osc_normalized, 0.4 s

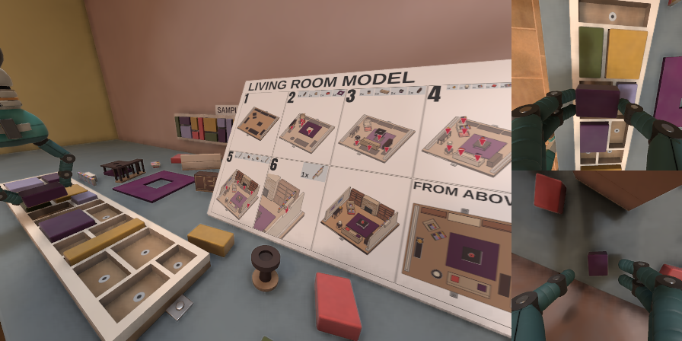R 353 -673 68, -1 -1 -100, 19 98 -1, 58, tips 0 -38 145, 12 37 147, -12 37 147. L 582 359 77, 5 -4 -100, 76 -64 7, 52, tips 0 36 146, 12 -34 146, -12 -34 146. Base. Camera 197 -14 228, 93 -14 -33, -15 -99 0

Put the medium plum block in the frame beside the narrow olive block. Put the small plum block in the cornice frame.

[0.036, 0.009, -0.170, 0.014, -0.002, -0.028, 0.25, 0.000, 0.034, -0.001, 0.000, -0.032, 0.000, 0.000, -0.032, 0.000, -0.013, -0.012, -0.072, 0.000, 0.000, 0.000, 0.41, 0.000, 0.000, 0.000, 0.000, 0.000, 0.000, 0.000, 0.000, 0.000, 0.000, 0.000, 0.000]
